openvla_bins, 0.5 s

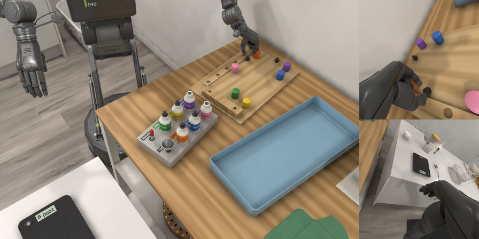R -450 -129 1099, -1 64 77, 22 75 -62, 96, tips 15 -12 123, 21 106 124, 4 106 125, -13 107 122, -28 104 102. L 335 -323 1606, 0 64 77, -100 -5 4, 10, tips 15 -29 124, 15 -65 125, 6 -44 74, -10 -40 66, -21 -39 59. Base. Camera 1081, 0 -64 -77

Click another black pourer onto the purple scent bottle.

128 128 128 128 128 128 255 128 128 128 128 128 128 128 128 128 128 128 128 128 128 128 128 136 137 128 128 128 4 128 123 128 128 134 128 128 128 128 128 128 128 128 128 128 128 128 128
